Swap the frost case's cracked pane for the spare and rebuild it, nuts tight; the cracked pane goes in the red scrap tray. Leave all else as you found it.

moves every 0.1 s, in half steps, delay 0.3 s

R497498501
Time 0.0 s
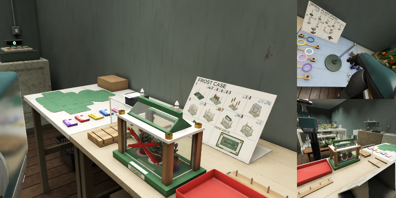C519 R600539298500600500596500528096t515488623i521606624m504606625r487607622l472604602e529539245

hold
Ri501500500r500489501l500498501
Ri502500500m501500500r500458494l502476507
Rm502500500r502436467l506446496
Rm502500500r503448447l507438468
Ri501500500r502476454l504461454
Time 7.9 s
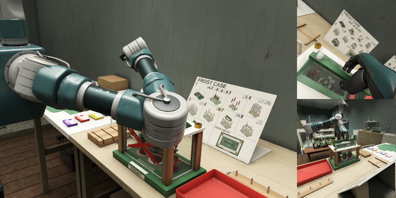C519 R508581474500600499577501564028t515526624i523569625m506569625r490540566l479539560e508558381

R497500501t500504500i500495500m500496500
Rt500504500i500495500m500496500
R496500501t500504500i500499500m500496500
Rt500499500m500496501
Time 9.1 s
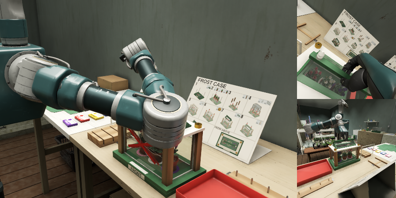C519 R508582474500600499577501564011t515533624i524559626m506560625r490540563l479539557e508558381

R498496499t502516495r500500497l500500498
R498478499
R501458503r500501497l500500498
R525452521
R556456542
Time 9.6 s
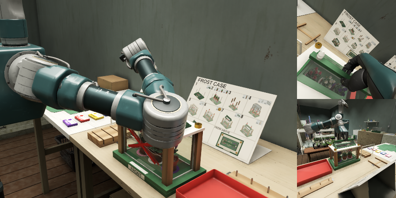C519 R508582474499600499577501564011t515533624i524560626m506560625r490540560l479540554e508558381

R578474556i499490497r499501499l500501499
R588492559
R590500560
R590500560r500501499l500501499
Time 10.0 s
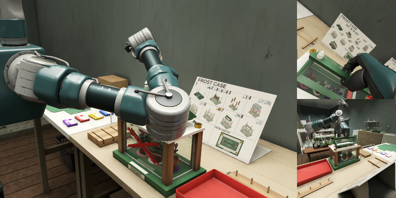C519 R515573478499600499577501564011t515534624i524560626m506560625r491541557l479540552e511556387

R589500561
R589504561
R582522557
R571546547
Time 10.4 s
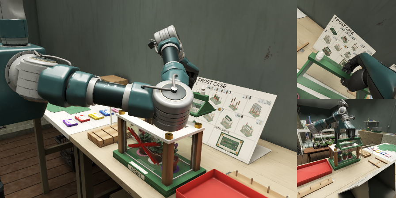C519 R535572491499600499577502564011t515534624i524559626m506560625r490542557l478541551e513556399

R542578527
R513602511e490554499
R502612501
R497612501
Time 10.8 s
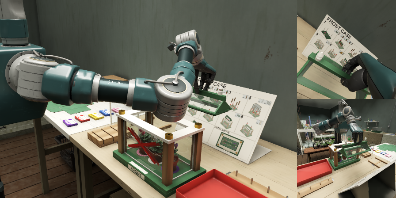C519 R553578504499600499577501564011t515534624i524559626m506560625r490542556l478542551e514556412

R497610501
R496610501
R496602499
R496590499
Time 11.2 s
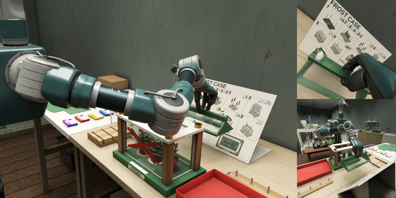C519 R556601505500600499577501564011t515534624i524559626m506560625r490542556l478542551e512567411

R497564501
R496540501t502512497i498493498m500495498
R496516499t501504499i499498499m500498499
R498502499t500499500i500501500m500501500
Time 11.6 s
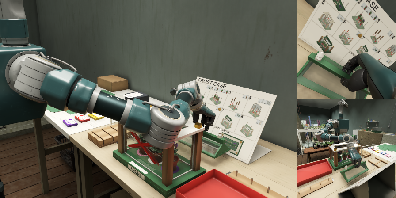C519 R556624505500600500577501564011t515534624i524559626m506560625r490542556l478542551e509575410

R498498499t500499500i501501500m500502500
Rt500498500i500502500m500502500
Rt500498500i500503500m500503500
Rt500495500i500507500m500506500r500499501l500499501
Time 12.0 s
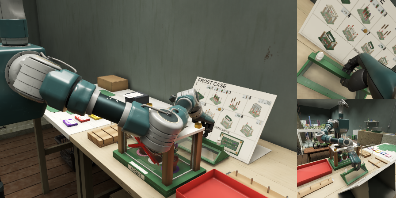C519 R556629505500600500577500564013t515532625i524560626m506561625r490542556l478542551e508577411

Rt500490499i500511499m500511500r500497503
Rm500508500r500498506l501498505
Rt500495500l501499504
hold
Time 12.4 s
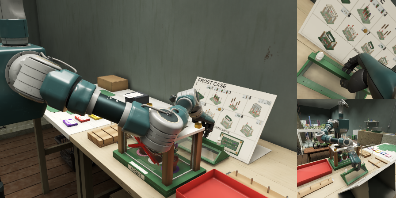C519 R556629505500600500577500564022t515528625i524565626m506566625r490542556l478541551e508577411

Rr500500502l501498503
R498490499r500500502l501499503e497498501
R498476499r500500502e497484501
R496462501r500500502e499466502
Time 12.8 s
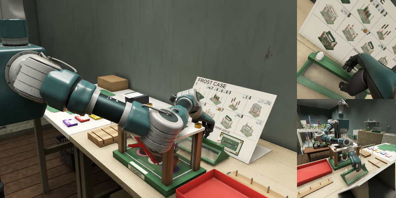C519 R556629505500600500577500564036t515521624i524573625m506572625r490540562l479540555e508577411

R496450501r500500502l500500501e501456503
R496448501r500500502l500500501e501456503
R496456501e499460502
R498458499e499460502
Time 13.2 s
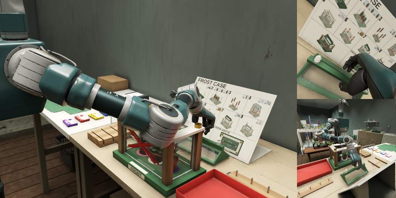C519 R556623505500600500577500564036t515522625i524573625m506572625r490540565l479539558e508573411

R498458499e499458502
R497454501e501456503
R496458501e499460502
R496460499e499460502
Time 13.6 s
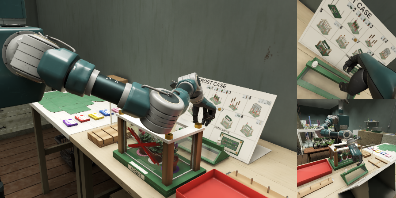C519 R556613505500600500577500564036t515522625i524573625m506572625r490540566l479539559e508564411

R496460499e499460502
R497464501e499462504
R497478501e499472504
R496492501
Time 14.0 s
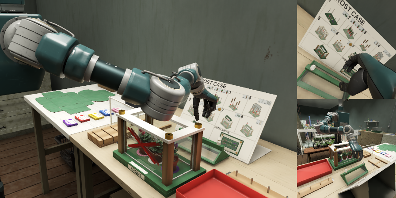C519 R556604505500600500577500564036t515522625i524573625m506572625r490540566l479539559e508555411

hold
hold
hold
R498474499500530500500
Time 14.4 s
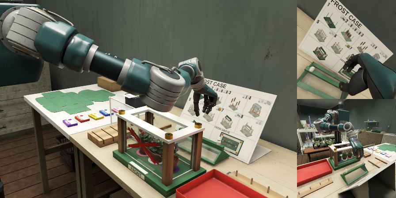C519 R556600505500600500577500564036t515522625i524573625m506572625r490540566l479539559e508549411

R496454499500562500500
R491442497500586500500
R487442489500602500500
R479452476501608498500e508458559
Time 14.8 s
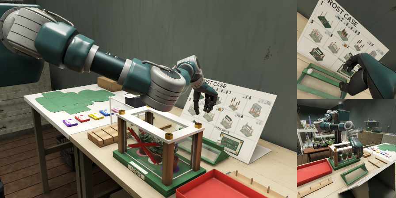C519 R556597504499600500586501551036t515522625i524573625m506572625r490540566l479539559e508549412

R472468459498608499500e514436547
R467482442498608499500e513434536
R460492436498610499500e509442530
R459496434500610500500e507450523
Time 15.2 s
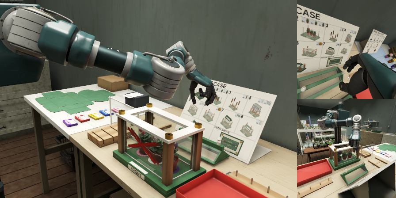C519 R553587501499600501598501480036t515522625i524573625m506572625r490540566l479539559e509544422

R459496434499608502500e508446515
R459496434499608502500e509438505
R459496434497608501500e508444496
R459496434499608502500e508456477
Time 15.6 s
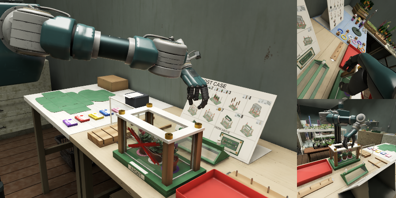C519 R545586487500600501553501415036t515522625i524573625m506572625r490540566l479539559e511532428

R459496434499608502500e508454463
R460498432499610502500
R459498434501610503500
R459500434501608503500
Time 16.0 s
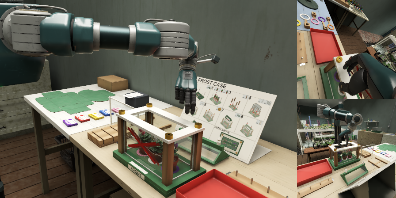C519 R537586473501600501476501403036t515522625i524573625m506572625r490540566l479539559e513520425

R459498434501608503500
R457498433499610502500
R457498433500610500500
R459498434502608501500
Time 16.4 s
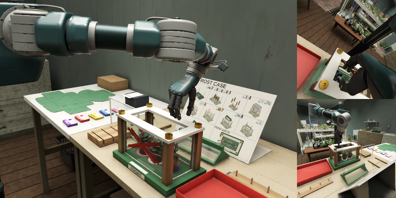C519 R529586458501600500413501451036t515522625i524573625m506572625r490540566l479539559e515519407

R458498435502606501500
R465502446502596501500
R473504461502578501500
R484504480501544503500
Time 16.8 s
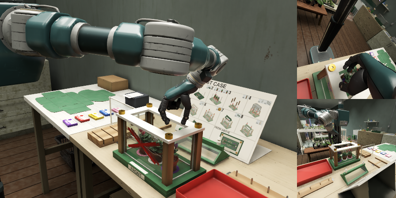C519 R522586446501600500402501519036t515522625i524573625m506572625r490540566l479539559e507519377

hold
hold
hold
hold
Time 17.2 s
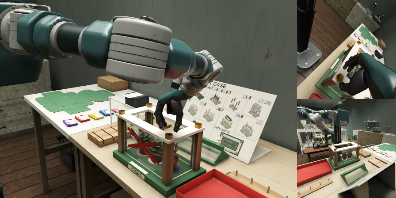C519 R516586436500600500427500569036t515522625i524573625m506572625r490540566l479539559e495518357

hold
hold
R496514501i499499500
R496530501501502498500t500501500m500499500
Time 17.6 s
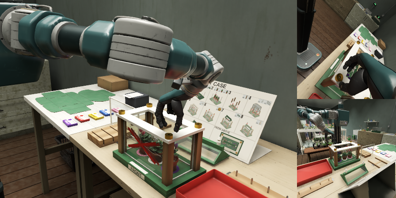C519 R517587437500600500427500568036t515522625i524573625m506572625r490540566l479539559e495518357

R494534498
R494530498
R494518498
hold
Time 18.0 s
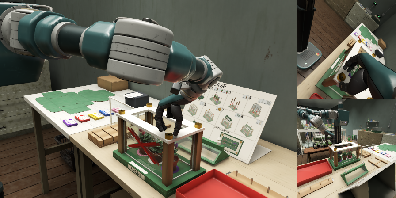C519 R516591437500600500428500569035t515522625i523572625m506572625r490540566l479539559e495519357

R498504499
Ri501500501m501501501
hold
hold
R498500499t500502499i500498500m500498500
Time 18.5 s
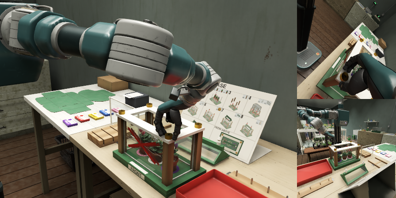C519 R516594436500600501428500569034t515522625i523571625m506571625r490540566l479539559e495519357

R496496499t500504499
R496494499t501509498i499496499m500496498r500500498l500501499
Rt501512498i499495499m500495498r500500497l501500497
Rt501511498i499495499m500495498r500500497l501500497
R495496503500498500500r500500497l501500497
Rt501509498i500497500m500497500r500500497l500500497
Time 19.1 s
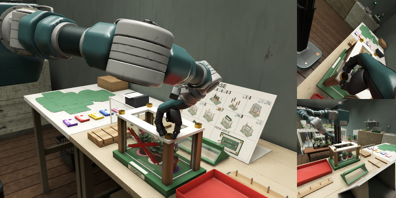C519 R516593436500600500428500569026t515527623i523568625m507568624r490540565l479539559e495519357

Rt501509498r500500497
Rt501512497i500496499m499496499r500500497l500500498
R495498503t502518494i500494498m499494498r500501497l500501498
R495498503500490500500t502519494
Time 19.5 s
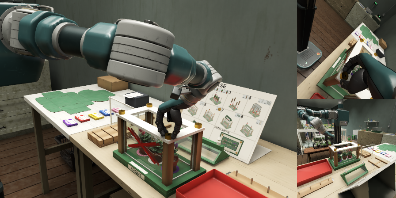C519 R516593436500600500427500569020t515529624i523564625m507564624r490540561l479539555e495519357

R495498503500452500500t502520494i499493498m500493498r500501498
R496498505498410499500l500501499
R496498505498390499500i499492498m500493498r499501498
R496498505497384501500l500501499e545508580
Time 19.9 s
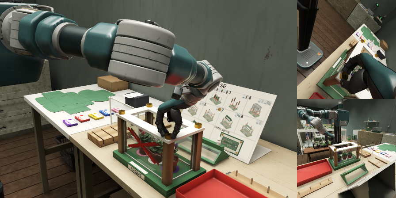C519 R516593436501600500422500563018t515530623i524564624m506563624r490541558l479540552e496519357

R494498504497384501500t499519494l500501499
R494498504498384499500r500502499
R494498504500384500500e523498558
R494498504498384499500t497518493i498491497
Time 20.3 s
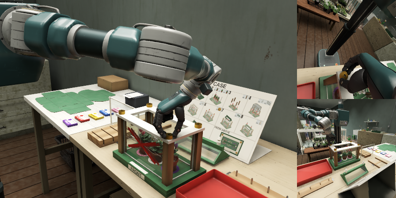C519 R517593436500600500401500488017t518531624i524564625m506562624r490541556l478541551e505522372

R496498507498384499500e516470541
R496498505498384499500e513454532
R494498504498384499500
R494498504498384499500t497516495i498489497m501491497
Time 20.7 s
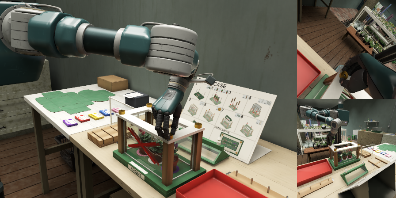C519 R516593437500600501445501417017t518532624i524565625m506563624r490543556l478542551e510521384

R495498503498384499500e493484477
R495498503500384500500
R494498504500384500500
R494498504500384500500
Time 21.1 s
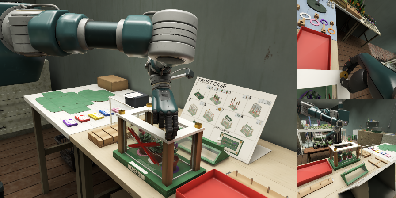C519 R516593437500600500527500404017t516533623i524566625m506564625r490543556l478542551e511515387

R495500503500384500500
R495500503501384498500e428520375
R496500501501386498500t503518494i499492498m499490496
R496500501499388497500
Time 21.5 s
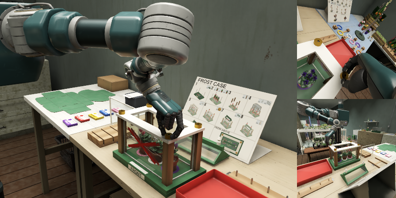C519 R516593437499600500591501458018t513532624i523564625m507565625r490543556l478542551e507513375

R496500501501400498500e413514412
R496500501500414500500
R497500501500424500500t503514496i499494498m500493497
R497500501500454500500t501505499i500498499m500497499
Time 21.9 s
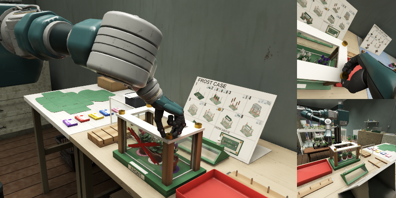C519 R515593436500600499592501539018t513532624i523564625m506564625r490543556l478542551e490517351

Rt499500500i500501500m500501500
R497500503t499499500i500501500m500502500
R497500503502508501500m500501500
R497500501500536500500i500501500m500501500e514494509
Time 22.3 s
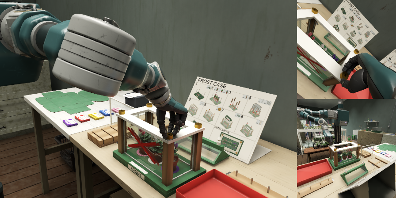C519 R515593436500600499567501574019t514531624i524564625m506564624r490543556l478542551e480518342

R497498501500566500500t500497499i500504500m500504500
R499496504501584498500m500504500
R499498502501598498500i500502500e567504565
R499498502501610498500t501497500i500501500m501500500r500498504l500499504
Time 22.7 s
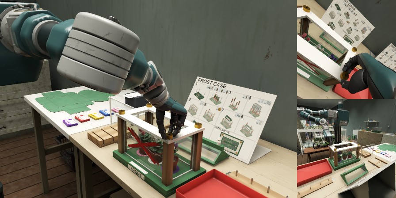C519 R515593436499600499579501561022t513529624i523566625m505567625r490543556l478542551e481518343

R497498501500614500500t502498501r500499503l500499503e579510604
R497496503500616500500m501500500r500498507l501498506
R496500501500616500500t501499501r500500504l500500503
R496498499498614499500i500501500r500500504l500500503
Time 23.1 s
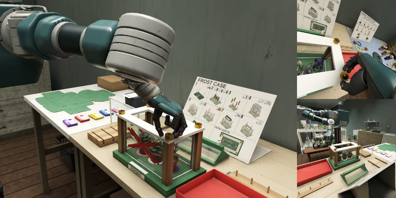C519 R515593437499600501600501490029t513525623i523569625m506570625r490542558l478541553e496518357

R496498501497614501500r500500502l500500502e531496571
R496498501499614502500m500500501r500500502e525466563
R497498501499616502500
R497496501499616502500r500500502l501500501
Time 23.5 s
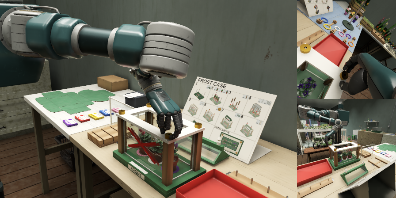C519 R516593437500600501558501419031t515524625i523569625m507570625r490541563l478540557e508521378

R496498499501614503500r500499501e504484508
R498498499502614501500r500499501
R497498501500614500500l500499501
R496500499500614500500
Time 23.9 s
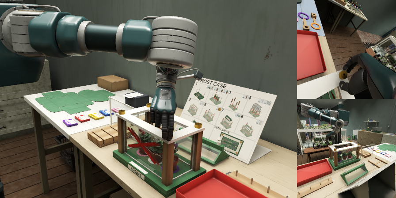C519 R515593437500600500475500403031t515524625i523570625m507570626r490541565l479540559e511518387

R498498499502614501500
R498498499502614501500
R496500499501612498500
R498500499501612498500t500502500i500498501m500498500
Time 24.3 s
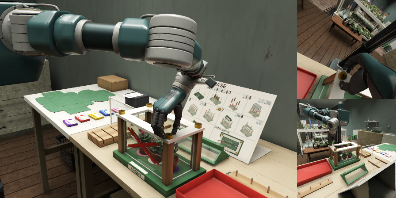C519 R516593437500600500410500456031t515524625i523570625m507570626r490540566l479539560e510517383

R498500499503614499500t501505499i500499500m500497499
R496500499503600499500t500501500i501500500m500499500
R496500499503556499500t500505500i500495500m500495500
Rt500499500i500496500
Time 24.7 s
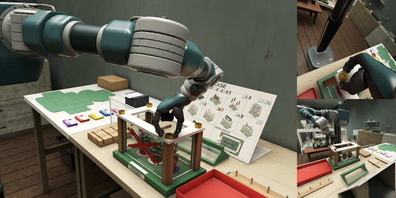C519 R516593437500600499408500539030t515525625i523569626m507569626r490540566l478539560e503518368

Ri500495500m500495500
Ri500495500m500494500
R496498501i500495500m500494500
Ri500495500m500494500
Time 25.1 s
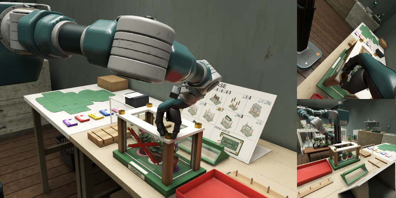C519 R516593436500600500428500569024t515527625i524566626m507565626r490540566l478539560e496518358

Ri500494500m500499500
R496498499500498500500t501506499i499498499m499497498
R496500499500466500500t501513497i499496498m499494497r500500498l501501498
R496500499498420499500t502518496i498493497m499492496r500500497e544498559
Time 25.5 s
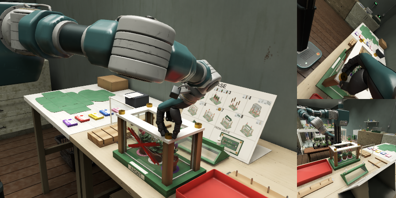C519 R516593437500600500427500568020t515525624i524561626m507559626r490540566l478539560e496518358

R496498501498392499500t501512497i499494498m500494497l501500497
R496498501498386499500r500500497l501500497
R494498498498386499500i499493497r500500497
R494498498498386499500t499512497i499492497l500500498
